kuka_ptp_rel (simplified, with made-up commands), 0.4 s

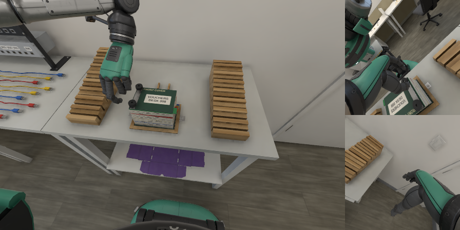R joints 117 105 -84 126 -93 76 -159, 404 -404 257, 1 1 -100, 100 0 1, 96, tips 15 -12 123, 21 106 124, 4 106 125, -13 107 122, -28 104 102. L joints 114 42 -108 90 123 -113 -143, 433 215 160, -1 -1 -100, 98 -20 0, 39, tips 15 -20 124, 24 -74 125, 6 -74 125, -10 -40 65, -21 -39 59. Torso joints 222. Base. Head 8 45. Camera 144 11 462, 59 10 -80, 14 -99 -2

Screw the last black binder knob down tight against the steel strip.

R: PTP_REL {A1 -0.09, A2 0.08, A3 -0.13, A4 0.01, A5 -0.06, A6 -0.16, A7 -0.06}
L: PTP_REL {A1 1.67, A2 6.45, A3 -0.96, A4 -4.91, A5 2.78, A6 -0.56, A7 5.82}
L: GRIP(39.4)
